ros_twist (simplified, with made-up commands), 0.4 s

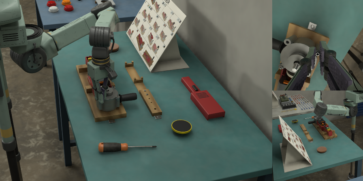R 462 -241 101, 0 0 -100, -93 -36 0, 8. Base. Camera 179 -1494 974, 26 79 -55, 95 -30 3

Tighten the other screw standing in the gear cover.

twist: {linear: {x: -0.011, y: 0.001, z: 0.000}, angular: {x: 0.00, y: 0.00, z: -2.20}}
gripper: {position: 0.000}
cmd_vel: {linear: {x: 0.000, y: 0.000}, angular: {z: 0.000}}
